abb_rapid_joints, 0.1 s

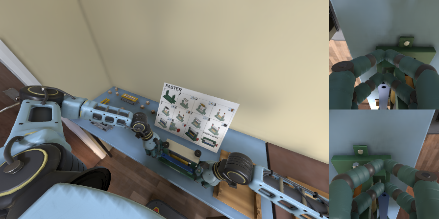R joints 59 42 -90 123 64 -65 -100, 329 -27 63, -1 35 -94, -100 -1 1, 0, tips 19 -7 131, 19 6 130, -19 7 130, -19 -6 130. L joints 88 74 -121 128 -99 48 52, 331 192 60, 0 -36 -93, 100 0 0, 0, tips 19 7 130, 19 -6 131, -19 -7 130, -19 6 130. Torso joints 714. Base. Camera 125 39 637, 62 34 -71, 48 -88 0
T_ROB_R: MoveAbsJ [59.3,42.2,-89.7,122.5,63.8,-65.2,-100.1], vmax, fine, tool0;
T_ROB_R: g_MoveTo 0.0;
T_ROB_R: Set_thumb [18.7,-7.1,130.5];
T_ROB_R: Set_index [18.6,5.9,130.4];
T_ROB_R: Set_middle [-18.6,6.6,130.2];
T_ROB_R: Set_ring [-18.6,-6.5,129.8];
T_ROB_L: MoveAbsJ [88.0,73.5,-120.9,128.5,-98.5,47.9,52.4], vmax, fine, tool0;
T_ROB_L: g_MoveTo 0.0;
T_ROB_L: Set_thumb [18.7,7.3,130.5];
T_ROB_L: Set_index [18.6,-5.8,130.6];
T_ROB_L: Set_middle [-18.6,-7.3,130.0];
T_ROB_L: Set_ring [-18.6,5.6,129.9];
Set_torso [714.2];
Set_base [0.0,0.0,0.0];

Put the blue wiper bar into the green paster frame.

T_ROB_R: MoveAbsJ [59.3,41.8,-89.7,122.1,63.8,-64.9,-100.3], vmax, fine, tool0;
T_ROB_R: Set_thumb [18.7,-4.6,129.0];
T_ROB_R: Set_index [18.6,2.6,128.9];
T_ROB_R: Set_middle [-18.6,3.5,128.9];
T_ROB_R: Set_ring [-18.6,-4.3,129.1];
T_ROB_L: MoveAbsJ [87.9,73.0,-120.9,128.4,-98.7,47.6,52.9], vmax, fine, tool0;
T_ROB_L: Set_thumb [18.7,5.8,129.5];
T_ROB_L: Set_index [18.6,-2.9,128.7];
T_ROB_L: Set_middle [-18.6,-5.1,129.2];
T_ROB_L: Set_ring [-18.6,3.7,129.1];
